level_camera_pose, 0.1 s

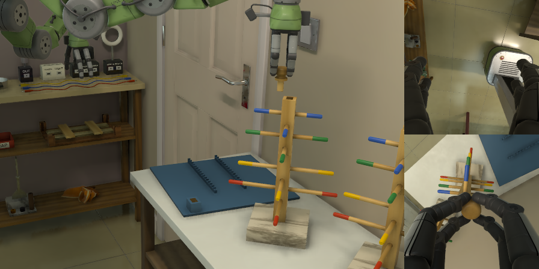R 191 304 1258, 0 100 -2, 10 1 99, 1, tips 19 -8 145, 18 8 146, -18 8 146, -18 -9 145. L -453 524 2068, 0 100 0, 55 0 -84, 126, tips 18 74 147, 18 -74 147, -18 -74 147, -18 74 147. Base. Camera 712, 1 35 94, 100 -3 0
R548576564500600498510501599001t500500500i500500500m500500500r500500500 L387631767500600500555500416126t500500500i500500500m500500500r500500500 B500500500

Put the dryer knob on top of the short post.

R553575559502600498515502599000t499511495i500483492m500483492r500517492
